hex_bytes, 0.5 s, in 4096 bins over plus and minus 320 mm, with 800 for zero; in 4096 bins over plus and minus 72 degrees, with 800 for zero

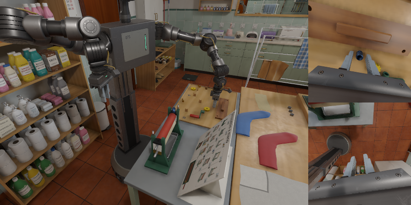R -229 384 629, 0 100 0, -25 0 -97, 24. L 460 741 1075, 0 100 0, -44 0 -90, 38. Base. Camera 1614, -1 55 83, 100 3 0

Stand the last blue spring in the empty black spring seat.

800800800800800800C857FF803807800800800B1E800800800
